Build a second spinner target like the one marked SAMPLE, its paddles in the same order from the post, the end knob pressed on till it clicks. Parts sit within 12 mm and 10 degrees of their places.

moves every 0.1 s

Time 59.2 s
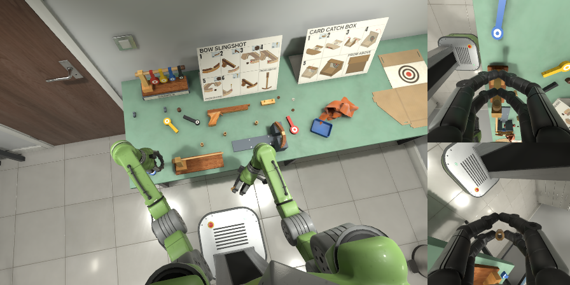C574 R531783274465578449471439426000t518494646i518507646m482516646r482487646e577721234 L438762301527596505482500598000t519506646i518493646m482491646r482504646e463717236

R499495522503498516500 L507500499
R500491534505498524500 L509500498
R501488541507498527500 L509500497r500497499
R503485546509498529500 L508499498
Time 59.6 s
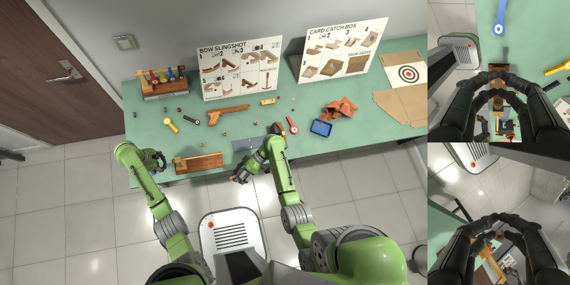C574 R529779289441565452496438421000t518494646i518507646m482516646r482487646e577723243 L441763301526596505482500598000t519506646i518493646m482491646r482504646e465718234

R505482549511499529500 L506499499
R505479549513502528500 L505500498r500497498
R503478546514503526500 L504500498
R498479537513503521500 L504499498
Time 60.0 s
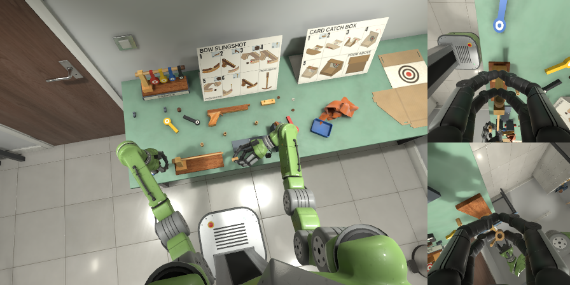C574 R530770310419545463516455412000t518494646i518507646m482516646r482487646e580722257 L443763301526596505482500598000t519506646i518493646m482492646r482505646e466718233

R492482527511503516500
R487488516507503510500
R486492507504502506500
R490496502
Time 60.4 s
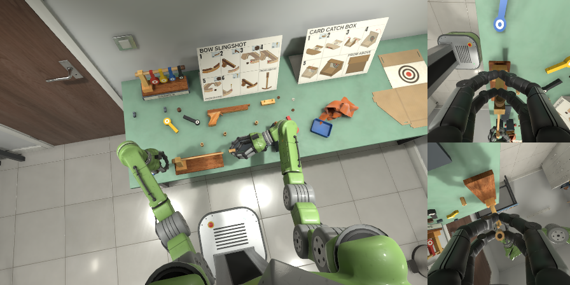C574 R526766316413537468519465408000t518494646i518507646m482516646r482487646e580722261 L443763301526596505482500598000t519506646i518493646m482492646r482505646e466718233

hold
L501500499
hold
hold
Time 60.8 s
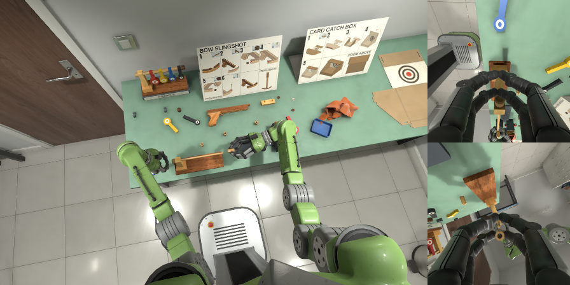C574 R524765316413537469518465408000t518494646i518507646m482516646r482487646e579722261 L443763301527596505482500598000t519506646i518493646m482492646r482505646e466718233

hold
hold
R500499499
Li500503498
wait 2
R498501498 L503499500
R495503497 L506499502
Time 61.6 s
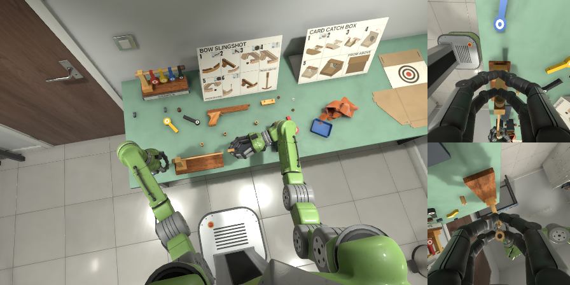C574 R524766316413537469518465408000t518494646i518507646m482516646r482487646e579723261 L444763301527596505482500598000t519506646i518493646m482492646r482505646e466718233

R493504497 L508499502
R492504497501501500500 L507499502
R492503497
R492502496
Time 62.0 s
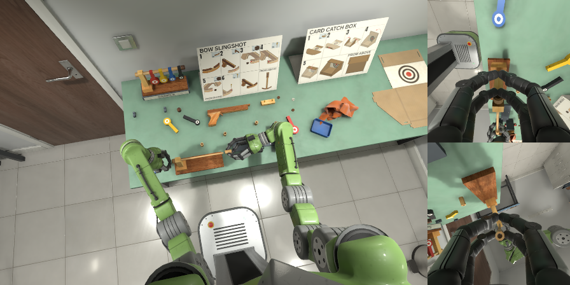C574 R521767315412537469518466408000t518494646i518507646m482516646r482487646e578724260 L446763302526596505482500598000t519506646i518493646m482492646r482505646e467718233

R492500497
R492500497
R490500497 Lr500496499
R487499497 L501499499
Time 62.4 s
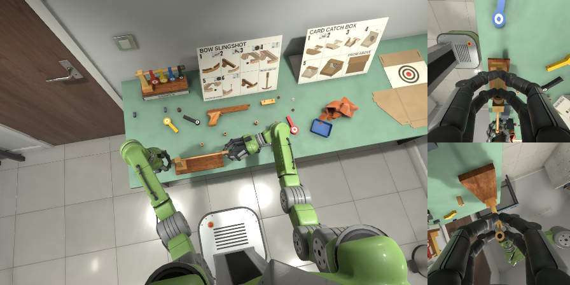C574 R517768314412538469518466408000t518494646i518507646m482516646r482487646e577724259 L446763302526596505482500598000t519506646i518493646m482492646r482505646e467718233

R484498496 L502499499
R482498496 L503500499i500504499
R481499495
R480499495
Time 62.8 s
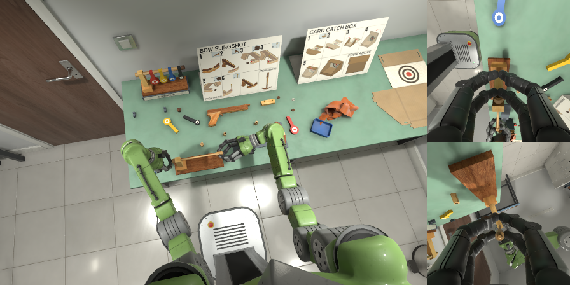C574 R510767313413538469518466408000t518494646i518507646m482516646r482487646e575725258 L447763302526596505482500598000t519506646i518493646m482492646r482504646e467718233

R481499495
R482499496
R485498496500500500500
R487498497
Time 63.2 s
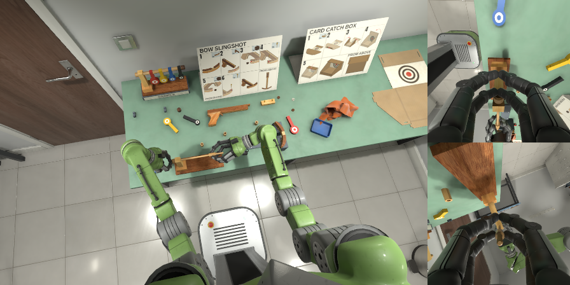C574 R502767312413538469518466408000t518494646i518507646m482516646r482487646e573725257 L447763302527596505482500598000t519506646i518493646m482492646r482504646e467718233

R493499498
hold
hold
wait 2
Rt500501499i500498499m500496499r500504499
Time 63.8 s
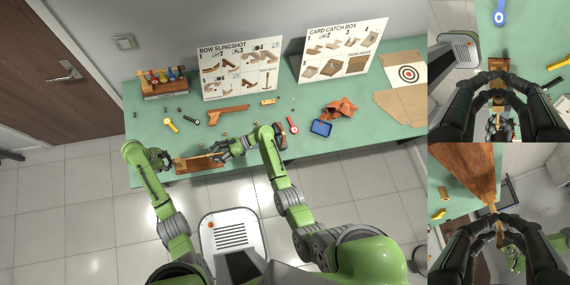C574 R500767311413538469518466408000t518494646i518507646m482516646r482487646e572725257 L447763302527596505482500598000t519506646i518493646m482492646r482504646e467718233

Rt500495500i500504500m500499500r500499499
Rt500488500i500510500m500503500r500494500
Rt500487501i500512501m500504500r500493500
Rr500494501
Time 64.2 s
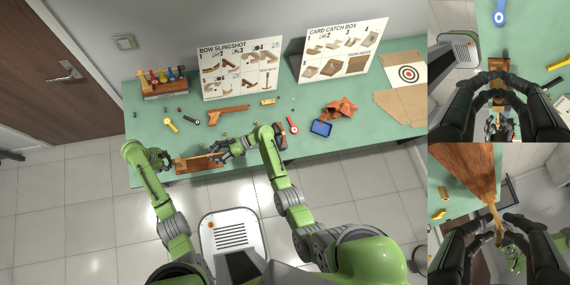C574 R500767311413538469518466408019t518482646i518517646m482518646r482482646e572725257 L447763302527596505482500598000t519506646i518493646m482492646r482504646e467718233

Rr500497500
hold
Ri500501500
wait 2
R511496502t500495500i500506500m500506500r500495500
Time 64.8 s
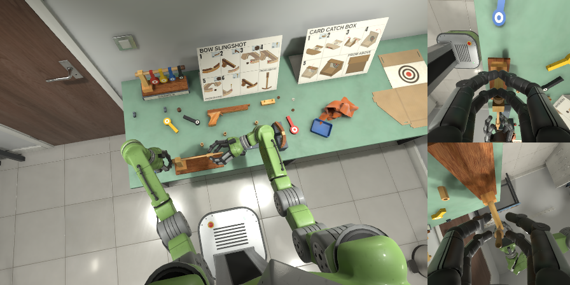C574 R500767311413538469518466408024t518480647i518520647m482520646r482480646e572725257 L447763302527596505482500598000t519506646i518493646m482492646r482504646e467718233

R522492506t500489500i500511500m500511500r500489500
R533488511500501499500t500484500i500516500m500516500r500484500
R540485515500502498500t500487500i500514500m500514500r500486500
R546483520500504496500m500509500
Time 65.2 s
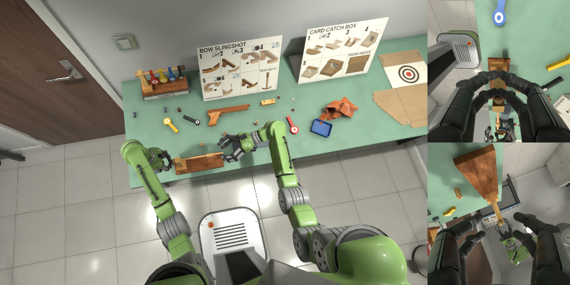C574 R514762317413539471515466407056t518464647i518536647m482536646r482465646e576724259 L447763302527596505482500598000t519506646i518493646m482492646r482504646e467718233

R549481524499506495500
R551481527498508492500
R552482529497510489500
R553485530496511487500
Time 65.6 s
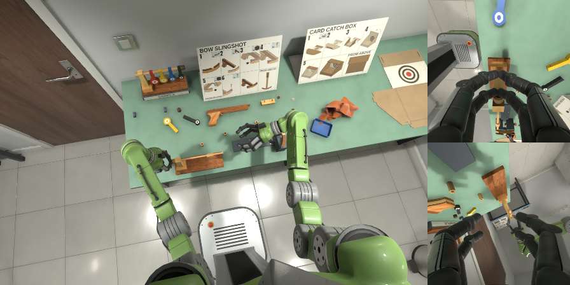C574 R532756327414547480501463407060t518462647i518538647m482538646r482462646e582719263 L447763302527596505482500598000t519506646i518493646m482492646r482504646e467718233

R553486530495512485500 Lr500497499
R554488529494514484500
R555490528494515483500
R556493526494516482500 Lr500497498
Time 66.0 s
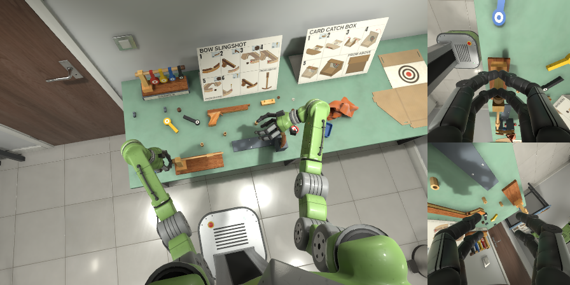C574 R557752341425566492472458414060t518462647i518538647m482538646r482462646e588712269 L447763302527596505482500598000t519506646i518493646m482492646r482505646e467718233

R557495525494517481500
R557499523493518480500 L500499499
R557502521493519479500
R556508518493519478500
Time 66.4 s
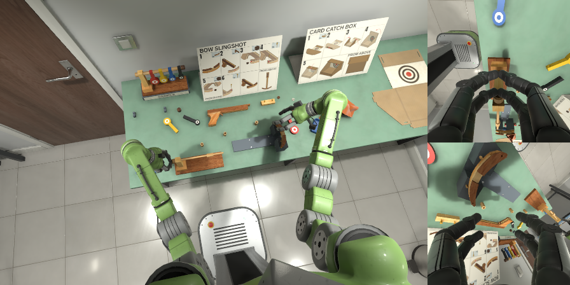C574 R581753351444583501441462429060t518462647i518538647m482538646r482462646e594707275 L447763302526596505482500598000t519506646i518493646m482492646r482505646e467718233

R555514516494520476500
R551523514494519476500
R546531511495519476500
R537540508495517477500
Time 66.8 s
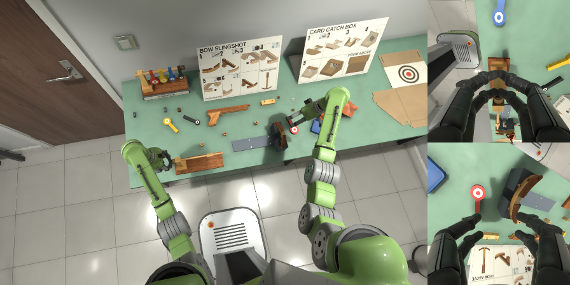C574 R600762356470595504418476448060t518462647i518538647m482538646r482462646e596706280 L447763302526596505482500598000t519506646i518493646m482492646r482505646e467718233

R528548505496514478500
R518551502496511481500
R511549501498508485500
R505539500499505490500
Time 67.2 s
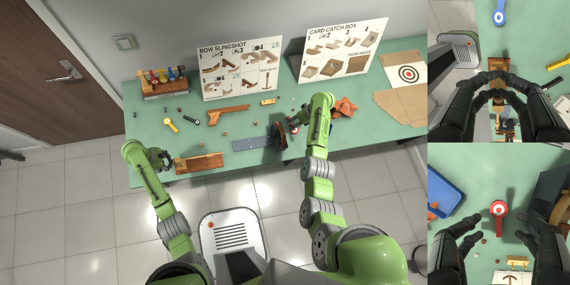C574 R610784358496600500407496464060t518462647i518538647m482538646r482462646e594710283 L447763302526596505482500598000t519506646i518493646m482492646r482505646e467718233

R502530499500503494500
R500516499
hold
hold
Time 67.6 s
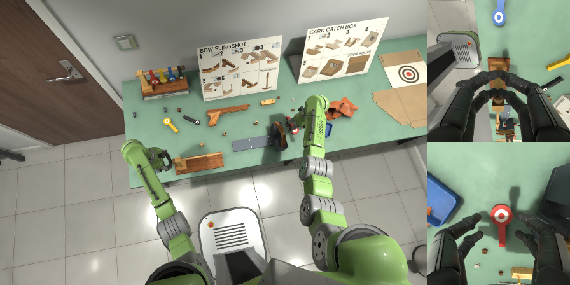C574 R610790358499600500406500465060t518462647i518538647m482538646r482462646e593711284 L447763302526596505482500598000t519506646i518493646m482492646r482505646e467718233

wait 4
R499499499
Lr500496499
hold
hold
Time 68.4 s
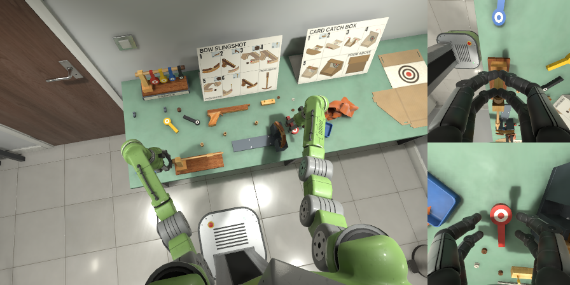C574 R610790358500600500406500465060t518462647i518538647m482538646r482462646e593711284 L447763302526596505482500598000t519506646i518493646m482492646r482504646e467718233

R498500500
R496501502
R495504502500499499500
R496507501
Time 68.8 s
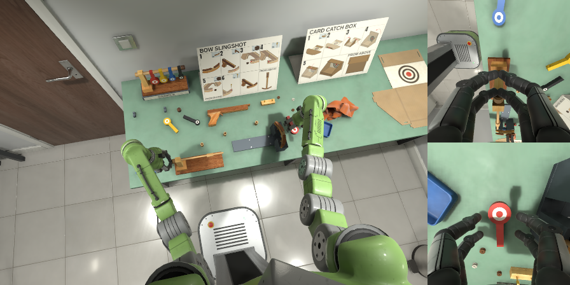C574 R608791359500600500407500465060t518462647i518538647m482538646r482462646e593710285 L447763302526596505482500598000t519506646i518493646m482492646r482504646e467718233

R497509500
R499510499
R500509499
R500508498
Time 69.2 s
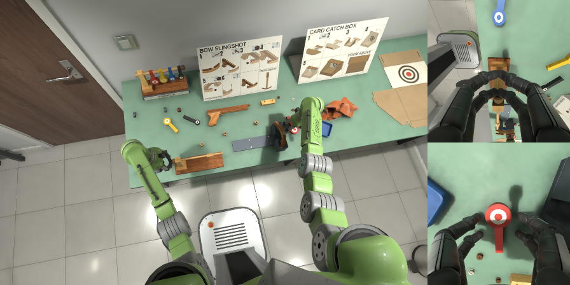C574 R608796359500600500407500465060t518462647i518538647m482538646r482462646e593710287 L447763302526596505482500598000t519506646i518493646m482492646r482504646e467718233

R500503499
hold
R500499498
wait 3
Rt500505500i500495500m500495500r500505500
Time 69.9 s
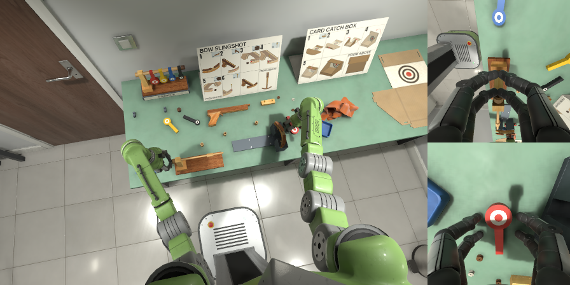C574 R608797359500600500406501465060t518462647i518538647m482538646r482462646e593710287 L447763302526596505482500598000t519506646i518493646m482492646r482504646e467718233

hold
Rt500505500i500495500m500495500r500505500
Rt500506500i500495500m500495500r500505500
Rt500506500i500495500m500495500r500505500
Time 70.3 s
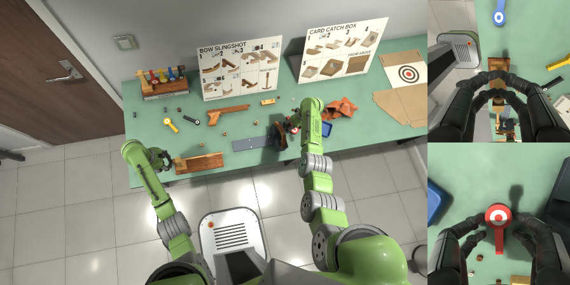C574 R608797359500600500406501465049t518468647i518533647m482533646r482467646e593710287 L447763302526596505482500598000t519506646i518493646m482492646r482504646e467718233

Rt500506500i500494500m500495500r500505500
Rt500503500i500498500m500495500r500505500
Rt500500499i500500499m500495500r500505500
Rm500495500r500505500 Li500503499
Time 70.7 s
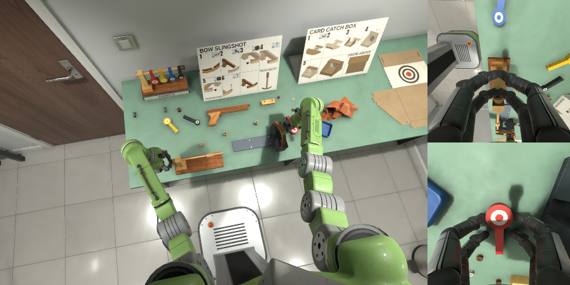C574 R608796359500600500406501465044t518471647i518532647m482526646r482474646e593710287 L447763302526596505482500598000t519506646i518493646m482492646r482504646e467718233

Rm500495500r500505500
Rm500495500r500505500
Rm500495500r500505500 Lr500497498
Rm500495500r500505500
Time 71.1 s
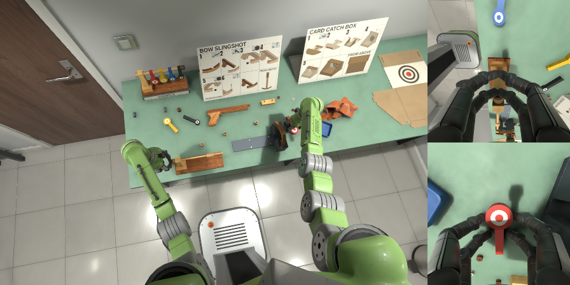C574 R608797359500600500406501465045t518471646i518532646m482520646r482480646e593710287 L447763302526596505482500598000t519506646i518493646m482492646r482504646e467718233

Rt500499500m500495500r500505500
Rm500495500r500505500
Rm500495500r500505500
Rm500495500r500505500 Lr500497499
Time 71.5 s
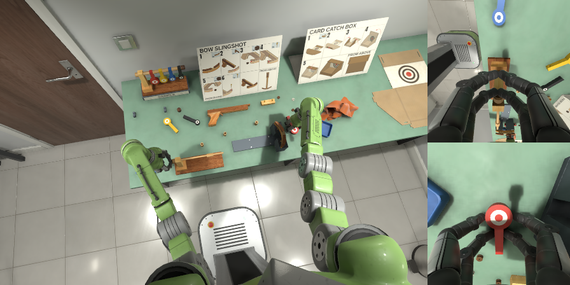C574 R608797359500600500406501465046t518470646i518531646m482515647r482485647e593710287 L447763302526596505482500598000t519506646i518493646m482492646r482505646e467718233

Rm500495500r500505500
Rt500506499i500491499m500491497r500509497
Rt500513496i500481495m500482491r500518491
Rt500519494i500473491m500474486r500526486
Ri500475492
Rt500517495
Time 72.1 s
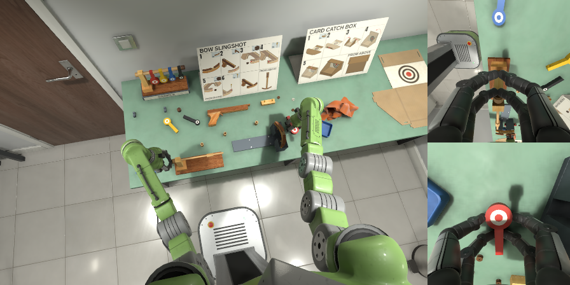C574 R608797359500600500406501465040t518472646i518529646m482513646r482487646e593710287 L447763302526596505482500598000t519506646i518493646m482492646r482505646e467718233

hold
hold
R500489498
R499478498
R498466497500501501500
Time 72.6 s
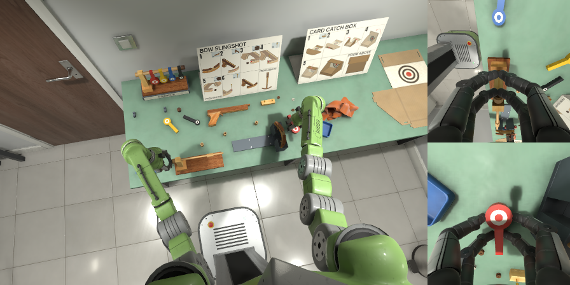C574 R608791359501600501406501465040t518473646i518529646m482513646r482487646e592710285 L447763302526596505482500598000t519506646i518493646m482492646r482505646e467718233

R496458495499503501500 Lr500496499
R493449494500505502500
R488444493500507503500
R482441491502509503500 Li500504498
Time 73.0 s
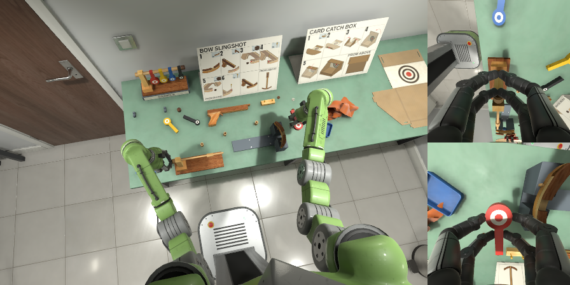C574 R604770357498600502404498472040t518473646i518529646m482513646r482487646e591710280 L447763302526596505482500598000t519506646i518493646m482492646r482504646e467718233

R475442491504510504500
R465451492508511504500
R456463494511512504500
R448483493516512504500e479521467 Le500499501
